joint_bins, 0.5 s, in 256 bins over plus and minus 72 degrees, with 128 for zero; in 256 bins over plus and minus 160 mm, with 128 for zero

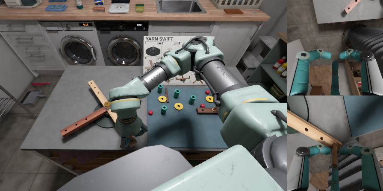R joints 83 26 -102 131 -135 100 60, 328 -76 94, -1 0 -100, -96 -28 1, 24, tips 0 -20 133, 17 10 132, -17 10 132. L joints 120 65 -105 123 -111 114 -70, 382 319 294, 0 0 -100, 3 -100 0, 22, tips 0 19 133, 17 -10 133, -16 -10 133. Torso joints 446. Base. Head -24 50. Camera 97 -30 627, 59 -26 -77, -40 -92 0

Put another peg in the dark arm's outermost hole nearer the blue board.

140 153 134 141 141 131 124 42 128 128 128 128 128 128 128 128 128 128 128 128 128 128 128 128 40 128 128 128 128 128 128 128 128 128 128 128 128 128 128 128
